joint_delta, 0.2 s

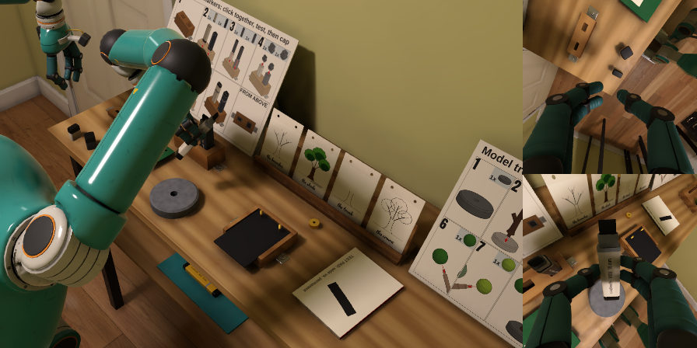R joints 154 31 -105 97 -77 100 30, 486 -47 169, 32 -55 -77, -59 -75 30, 21, tips 0 -19 145, 12 19 146, -12 19 146. L joints 127 105 -78 125 -68 94 -102, 396 325 164, 1 0 -100, -87 -49 -1, 19, tips 0 19 146, 12 -17 147, -12 -17 146. Torso joints 347. Base. Camera -109 -860 980, 51 53 -68, 72 -69 1

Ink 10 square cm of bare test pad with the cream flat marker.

R524443481549392472562485t500529485i500477491m500477490 L500500500500500500500499t500500500i500500500m500500500 B500500500
